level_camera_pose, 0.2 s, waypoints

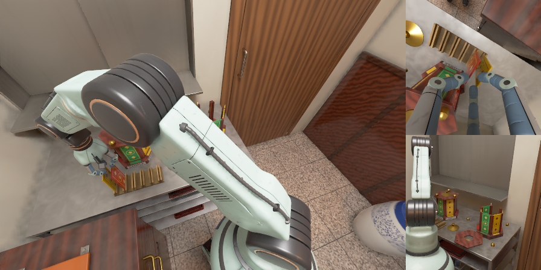R -374 560 292, 1 100 0, -95 1 -30, 21, tips 0 -18 146, 16 9 147, -15 9 147. Base. Head -34 51. Camera 756, 0 78 62, 100 0 0
R406640323501600500405501470021t500500500i500500500m500500500 B500500500 E500500

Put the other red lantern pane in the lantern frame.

R406643323501600500405500470020 E501500
